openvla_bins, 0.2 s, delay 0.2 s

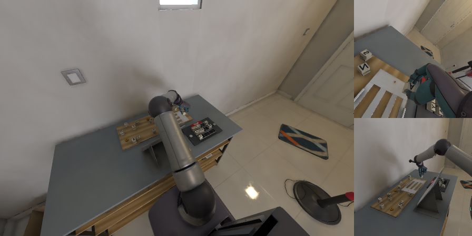R 59 -55 1008, -1 71 70, 89 -32 33, 17, tips 15 29 124, 24 61 126, 7 62 125, -10 42 57, -22 41 52. Base. Head -31 44. Camera 1517, 0 -71 -70

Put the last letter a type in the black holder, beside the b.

160 142 115 128 173 172 7 128 128 128 128 128 128 128 128 128 128 128 128 128 128 128 128 128 128 128 128
